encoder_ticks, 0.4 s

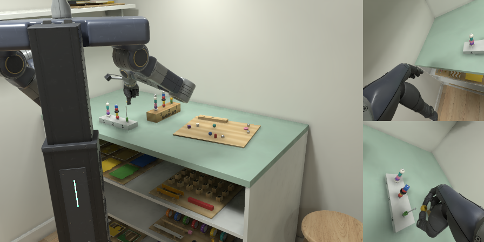R joints 52 54 -86 97 28 -69 46, 547 -193 125, 3 0 -100, 100 -2 3, 5, tips 18 32 106, 18 60 108, 6 44 64, -10 42 57, -21 41 52. L joints -44 41 52 112 -24 -98 -24, 495 182 218, 0 0 -100, -100 0 0, 96, tips 15 12 123, 21 -106 124, 4 -106 125, -13 -107 122, -28 -104 102. Torso joints 633. Base. Camera -1185 -183 683, 92 -15 -36, -17 -99 -2
2638,2666,1075,3156,2364,1258,2568,5,18,32,106,18,60,108,6,44,64,-10,42,57,-21,41,52,1551,2512,2642,3326,1772,931,1773,96,15,12,123,21,-106,124,4,-106,125,-13,-107,122,-28,-104,102,633,0,0,2048

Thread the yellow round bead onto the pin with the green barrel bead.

2619,2652,1069,3150,2340,1257,2586,2,17,33,105,19,56,106,6,45,65,-10,43,57,-21,41,52,1551,2512,2642,3326,1772,931,1773,96,15,12,123,21,-106,124,4,-106,125,-13,-107,122,-28,-104,102,633,0,0,2048
